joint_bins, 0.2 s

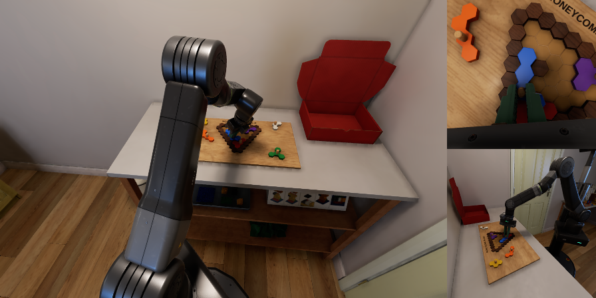R joints 61 52 66 24 52 -70, 383 -551 56, 38 -2 -93, -7 -100 0, 11. Torso joints 432. Camera -108 -57 656, 53 -47 -71, -66 -75 0

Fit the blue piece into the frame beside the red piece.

128 129 128 129 127 127 0 128
